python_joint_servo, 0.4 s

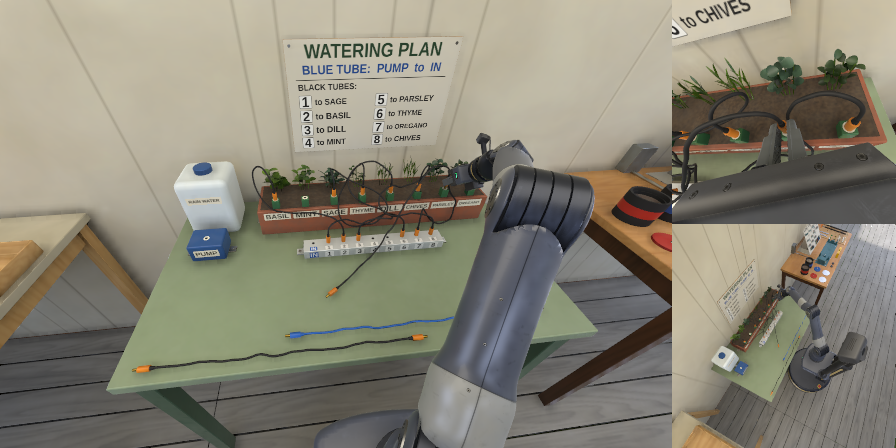R joints 33 48 51 40 52 -62, 702 -279 158, 70 15 -70, 21 -98 0, 11. Torso joints 375. Base. Head -6 41. Camera 25 144 609, 75 -7 -66, -10 -100 0
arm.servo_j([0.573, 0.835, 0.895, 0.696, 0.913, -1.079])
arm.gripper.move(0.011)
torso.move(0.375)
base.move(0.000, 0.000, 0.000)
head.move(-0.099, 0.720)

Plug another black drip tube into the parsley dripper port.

arm.servo_j([0.573, 0.840, 0.903, 0.703, 0.904, -1.089])
arm.gripper.move(0.000)
